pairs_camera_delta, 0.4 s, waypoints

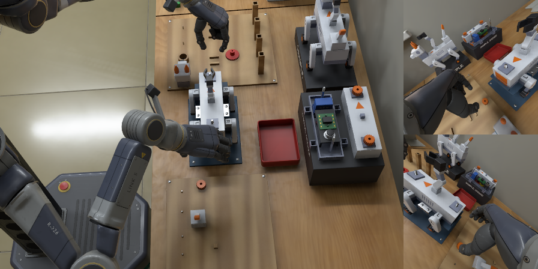R 1 36 1213, 4 41 91, 98 -19 4, 74, tips 15 4 125, 21 92 126, 4 93 125, -12 93 122, -28 94 107. L 30 -240 1387, 2 70 72, -97 -16 18, 21, tips 15 -22 124, 15 -72 125, 7 -43 74, -10 -40 66, -21 -39 60. Base. Camera 1181, -7 -52 -85

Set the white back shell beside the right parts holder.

R: position x=+16 y=-85 z=-9 rotation rx=-4.6 ry=+3.3 rz=+4.3 grip=+3 thumb thumb_x=+0 thumb_y=-2 thumb_z=+0 index index_x=+0 index_y=+1 index_z=-1 middle middle_x=+0 middle_y=-1 middle_z=+0 ring ring_x=+0 ring_y=+0 ring_z=+0 little little_x=+0 little_y=+0 little_z=+0 | L: position x=+0 y=+0 z=+0 grip=-1 thumb thumb_x=+0 thumb_y=+0 thumb_z=+0 index index_x=+0 index_y=+0 index_z=+0 middle middle_x=+0 middle_y=+0 middle_z=+0 ring ring_x=+0 ring_y=+0 ring_z=+0 little little_x=+0 little_y=+0 little_z=+0 | base forward=+0 left=+0 turn_left=+0.0
